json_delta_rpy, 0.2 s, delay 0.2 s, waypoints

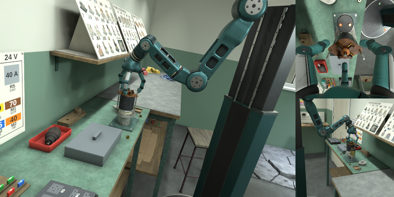R 426 -248 193, 1 0 -100, -44 90 0, 89, tips 0 -52 152, 45 26 152, -46 27 153. Base. Camera 749 623 462, -42 -85 -31, -90 39 18

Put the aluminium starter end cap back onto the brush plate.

{"arm": {"position": {"x": 0.0, "y": -0.1, "z": 30.0}, "rotation": {"roll": -0.1, "pitch": 0.4, "yaw": 0.5}, "index": {"index_x": 0.7, "index_y": 0.2, "index_z": 0.0}, "middle": {"middle_x": 0.0, "middle_y": 0.4, "middle_z": -0.1}}}
